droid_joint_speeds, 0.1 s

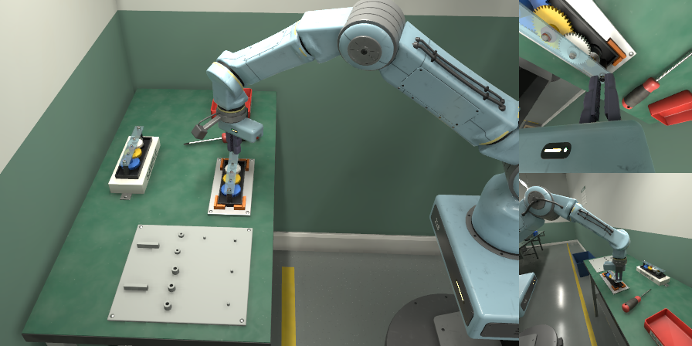R joints 11 52 -15 74 -4 65 79, 656 -199 62, 0 0 -100, 83 -56 0, 8. Torso joints 440. Base. Camera 555 698 741, 3 -76 -65, -100 -4 0

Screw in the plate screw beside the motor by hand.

[-0.32, 0.08, -0.61, 0.03, 0.52, 0.08, 1.74, 1.00, 0.000, 0.000, 0.000, 0.00]
